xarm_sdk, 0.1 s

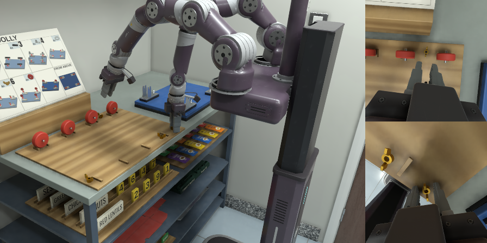R 360 11 23, 1 0 -100, 79 -61 0, 32. L 654 101 137, 41 0 -91, -11 -99 -5, 20. Base. Camera -295 1101 634, 45 -79 -42, -86 -51 5
right.set_servo_cartesian([360.0, 11.0, 23.5, 179.8, -0.4, 52.1])
right.set_gripper_position(285)
left.set_servo_cartesian([654.4, 100.6, 136.8, -177.1, -23.9, -7.3])
left.set_gripper_position(178)
base.move(0.0, 0.0, 0.0)

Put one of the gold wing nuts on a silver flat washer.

right.set_servo_cartesian([359.8, 10.9, 23.7, 179.9, -0.3, 52.3])
right.set_gripper_position(80)
left.set_servo_cartesian([654.5, 100.5, 136.7, -177.0, -23.9, -7.3])
base.move(0.1, 0.1, 0.0)
